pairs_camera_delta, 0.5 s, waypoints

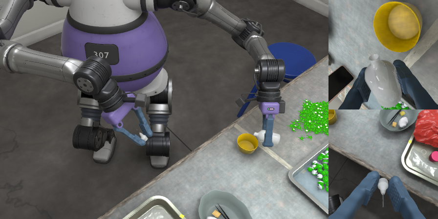R -56 70 832, 52 71 47, -57 70 -43, 14. L 313 91 970, 2 98 21, 16 -21 96, 31. Camera 863, 0 -65 -76

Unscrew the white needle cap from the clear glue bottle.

R: position x=+0 y=+0 z=+0 grip=-14 | L: position x=+0 y=+1 z=+2 rotation rx=-2.7 ry=+7.8 rz=-7.2 grip=-9
